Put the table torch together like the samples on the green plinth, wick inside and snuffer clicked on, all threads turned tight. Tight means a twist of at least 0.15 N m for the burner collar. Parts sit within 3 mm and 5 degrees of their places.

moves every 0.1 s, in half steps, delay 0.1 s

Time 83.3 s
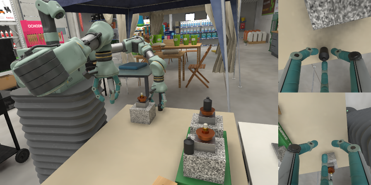C519 R467561417500600500459500591044t500470646i526515646m474515646e442518354 L522611503500600500400500508034t500525646i521488645m478488645e494524561

Lt500490501i492504501m508504501
Lt500496498i494503498m505503498
Lt500487493i483510490m517509490
Lt500478487i472516480m528516480
Lt500475485i469518476m531517477
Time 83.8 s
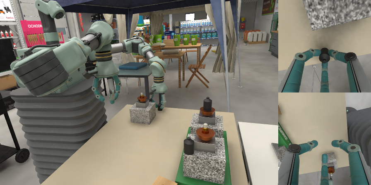C519 R467561417500600500459500591044t500470646i526515646m474515646e442518354 L522611503500600500400500508022t500519645i516490646m483491645e494524561

Li470518477
Lt500476486
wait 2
L498488500
L498472500
L493448496499500498500
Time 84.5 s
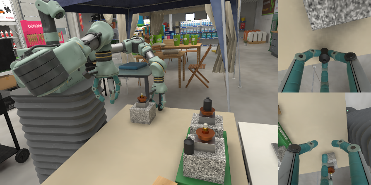C519 R467561417500600500459500591044t500470646i526515646m474515646e442518354 L522610503500600500400500508021t500518645i516490645m483491645e493523561

L486426490497500495500
L472408481495500495500
L460394470496500493500
L448388459496500493500
L440390451497500493500
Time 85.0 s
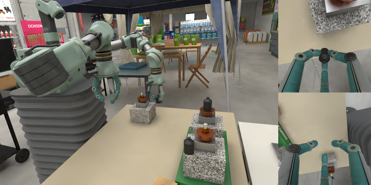C519 R467561417500600500459500591044t500470646i526515646m474515646e442518354 L518593499504600497400504508021t500518645i516490645m483491645e491512563

L435394446497500493500
L429400442497500495500
L429410442495500495500
L431424445495500495500
L440450451496500493500
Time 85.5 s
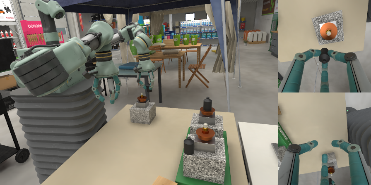C519 R467561417500600500459500591044t500470646i526515646m474515646e442518354 L504572487509599495401509507021t500518645i516490645m483491645e489499558

L449480461496500493500
L463506473495500495500
L479524485497500495500
L489528493497500497500
L494524501499500498500
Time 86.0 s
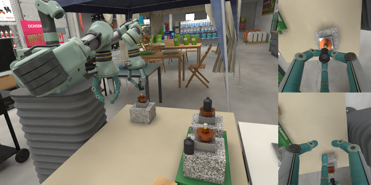C519 R467561417500600500459500591044t500470646i526515646m474515646e442519354 L496570480513599492401514507021t500518645i516490645m483491645e490498553

L496514501
L498506501
L498502501
hold
hold
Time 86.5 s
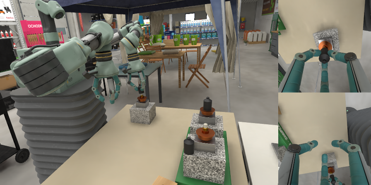C519 R467561417500600500459500591044t500470646i526515646m474515646e442518354 L496573479514599492401515507021t500518645i516490645m483491645e491500553

hold
L494506501498500500500
L492514498497500497500
L492520498
L496520501
L498516501
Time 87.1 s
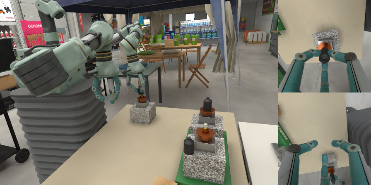C519 R467561417500600500459500591044t500470646i526515646m474515646e442518354 L495576479515598490401516507021t500518645i516490645m483491645e491502553

L500510500
L505506497
L507502496502500500500
L510500494504500507500
L507500496507500514500
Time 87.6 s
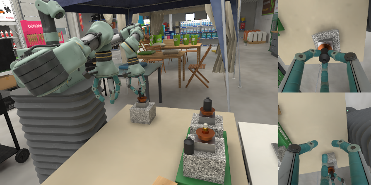C519 R466561417500600500459500591044t500470646i526515646m474515646e442518354 L496578478515598491401515507021t500518645i516490645m483491645e492503551

L505500497510500519500
L502502499512500519500
L500504500509500514500
L498504501506500510500
L495508503
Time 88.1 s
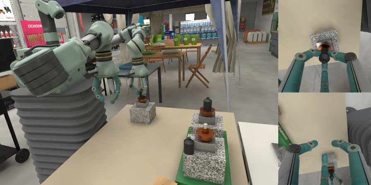C519 R467561417500600500459500591044t500470646i526515646m474515646e442518354 L497579478503600498400503507021t500518645i516490645m483491645e493503547

L495512503
L497516503
L498520501
hold
L498518501
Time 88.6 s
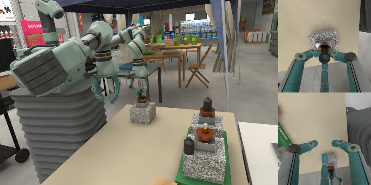C519 R466561417500600500459500591044t500470646i526515646m474515646e442519354 L497580478502600498400502507021t500518645i516490645m483491645e493504547

hold
hold
L500512502t500488494i484510491m516509491
L500504502t500500501i499500500m501500500
L498498501t500501500i501499500m499499500
Lt500502500i502499500m498499500
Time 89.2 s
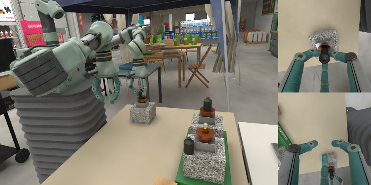C519 R467561417500600500459500591044t500470646i526515646m474515646e442519354 L497580478501600499400501507025t500520646i517490645m482490645e493504547

L497488503t500500499i501500500m500499500
L497470503t500501499i501499500m499499500
L497446503t500512501i510494501m490494501
L495424503t500519501i513493501m488493501
L489414510t500514501m489494501
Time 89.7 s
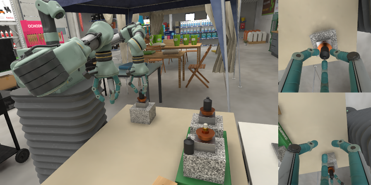C519 R467561417500600500459500591044t500470646i526515646m474515646e442518354 L497573478501600499400501507045t500532646i526485646m474485646e492500548

L482412525t500506500i507497500
L468420542i503498500
L455432561
L449450568502500500500
L449470566501500502500
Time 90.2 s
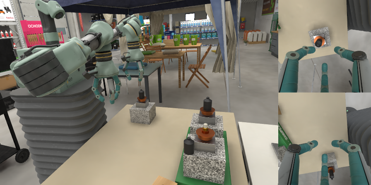C519 R467561417500600500459500591044t500470646i526515646m474515646e442518354 L490557487502600499400502507058t500538646i532481646m468482646e485490557

L459486554
L465494543
L465498543
L459498554
L450504562502500500500
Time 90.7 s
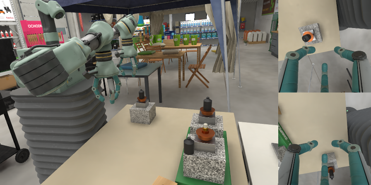C519 R467561417500600500459500591044t500470646i526515646m474515646e442519354 L482556497501600499400501507058t500538646i532481646m468482646e481490568

L449516566
L456528555
L471536536
L486530517
L495518505
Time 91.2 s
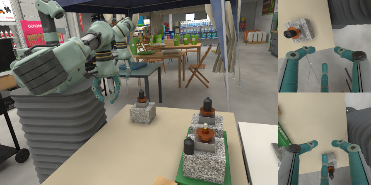C519 R467561418500600500459500591044t500470646i526515646m474515646e442519354 L474561508501600500400501507058t500538646i532481646m468482646e478493577

hold
hold
L496498501
hold
hold
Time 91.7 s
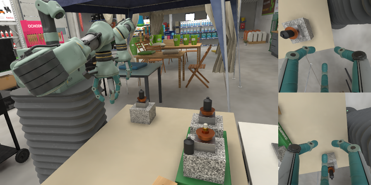C519 R467561417500600500459500591044t500470646i526515646m474515646e442519354 L474562508500600500400500507058t500538646i532481646m468482646e478494577

hold
hold
hold
hold
hold
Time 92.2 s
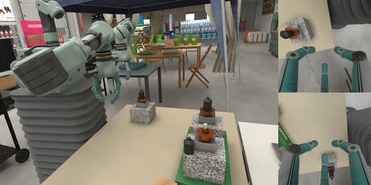C519 R467561417500600500459500591044t500470646i526515646m474515646e442519354 L474562508500600500400500507058t500538646i532481646m468482646e478494577

hold
hold
hold
hold
hold
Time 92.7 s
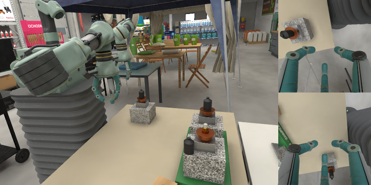C519 R467561417500600500459500591044t500470646i526515646m474515646e442519354 L474562508500600500400500507058t500538646i532481646m468482646e478494577

done
